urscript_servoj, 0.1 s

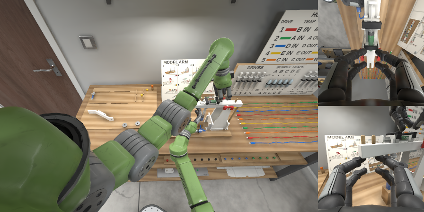R joints -44 6 14 68 -89 -45 -160, 628 114 174, 99 10 9, 10 -100 1, 20, tips 18 -18 147, 18 18 147, -18 18 146, -18 -18 146. L joints -12 48 26 47 66 -137 -80, 689 6 274, 17 -29 -94, 86 51 0, 19, tips 18 17 147, 18 -18 147, -18 -18 147, -18 18 147. Torso joints 774. Base. Head 29 49. Camera 103 38 768, 58 32 -75, 48 -88 0
servoj([-0.7694, 0.1057, 0.2451, 1.1914, -1.5468, -0.7940, -2.7893]) # right
rq_move(215) # right
set_thumb([0.018, -0.018, 0.147]) # right
set_index([0.018, 0.018, 0.147]) # right
set_middle([-0.018, 0.018, 0.146]) # right
set_ring([-0.018, -0.018, 0.146]) # right
servoj([-0.2090, 0.8428, 0.4506, 0.8205, 1.1600, -2.3870, -1.3941]) # left
rq_move(216) # left
set_thumb([0.018, 0.017, 0.147]) # left
set_index([0.018, -0.018, 0.147]) # left
set_middle([-0.018, -0.018, 0.147]) # left
set_ring([-0.018, 0.018, 0.147]) # left
set_torso([0.774])
set_base([0.000, 0.000, 0.0000])
set_head([0.5010, 0.8485])

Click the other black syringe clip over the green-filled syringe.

set_thumb([0.018, -0.018, 0.146]) # right
set_index([0.018, 0.018, 0.146]) # right
set_middle([-0.018, 0.018, 0.147]) # right
set_ring([-0.018, -0.018, 0.147]) # right
servoj([-0.2432, 0.9438, 0.3981, 0.7179, 1.0980, -2.4205, -1.3750]) # left
rq_move(226) # left
set_thumb([0.018, 0.015, 0.146]) # left
set_index([0.018, -0.016, 0.146]) # left
set_middle([-0.018, -0.016, 0.147]) # left
set_ring([-0.018, 0.016, 0.147]) # left
set_base([0.000, 0.000, 0.0003])
set_head([0.5035, 0.8485])
